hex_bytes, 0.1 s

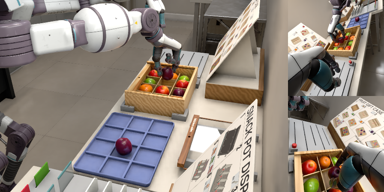R 85 561 1165, 0 100 0, 89 0 46, 24, tips 22 27 153, 22 87 155, 9 56 79. L 43 499 1459, 0 100 0, -45 0 89, 16, tips 22 -40 153, 34 -76 155, 9 -76 154. Base. Camera 1459, -1 50 86, 100 1 0

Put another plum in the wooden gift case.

80380585F800800800ED7800800800800800800800800800800800800800800800DE6800800800800800800800800800800800800
